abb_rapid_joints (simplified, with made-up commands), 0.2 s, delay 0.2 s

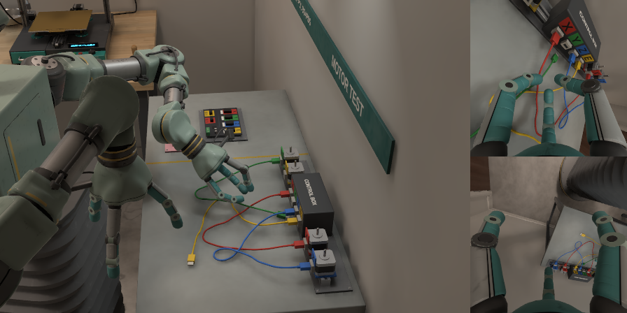R joints 113 51 -78 117 -116 139 109, 381 -244 296, 0 0 -100, 0 100 0, 142, tips 0 -82 147, 71 41 147, -71 41 147. L joints 72 55 -93 134 46 -86 -74, 515 204 63, 75 -12 -65, 65 -11 76, 23, tips 0 20 146, 17 -10 146, -17 -9 147. Torso joints 366. Base. Camera 650 -931 914, -11 83 -55, 99 13 -1
T_ROB_R: MoveAbsJ [112.7,51.1,-78.4,117.0,-116.0,139.0,108.7], v10, fine, tool0;
T_ROB_R: g_MoveTo 142.1;
T_ROB_R: Set_thumb [0.0,-81.8,146.7];
T_ROB_R: Set_index [70.7,40.8,146.7];
T_ROB_R: Set_middle [-70.7,40.8,146.7];
T_ROB_L: MoveAbsJ [71.9,55.2,-93.0,134.2,46.0,-85.6,-73.7], v10, fine, tool0;
T_ROB_L: g_MoveTo 23.0;
T_ROB_L: Set_thumb [0.0,19.6,146.4];
T_ROB_L: Set_index [16.9,-10.2,146.4];
T_ROB_L: Set_middle [-16.7,-9.5,146.6];
Set_torso [366.1];
Set_base [0.0,0.0,0.0];

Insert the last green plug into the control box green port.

T_ROB_R: MoveAbsJ [112.7,51.1,-78.5,116.9,-116.1,139.0,108.6], v10, fine, tool0;
T_ROB_L: MoveAbsJ [66.9,60.9,-95.3,131.8,33.2,-66.0,-87.2], v150, fine, tool0;
T_ROB_L: g_MoveTo 23.1;
T_ROB_L: Set_thumb [0.0,19.7,146.4];
T_ROB_L: Set_index [17.0,-10.3,146.3];
T_ROB_L: Set_middle [-16.8,-9.5,146.6];
